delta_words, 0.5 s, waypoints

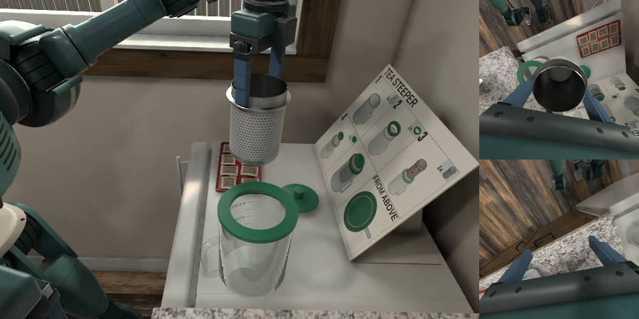R -179 342 101, 0 100 0, 29 0 96, 110. L 41 244 519, -1 100 -1, 56 2 83, 90. Base. Camera 592, 2 61 80, 100 -4 0

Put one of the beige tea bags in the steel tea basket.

R right 0 tipaway 0 L right 4 up 5 near 101 tipaway 0 close 10 B500500500
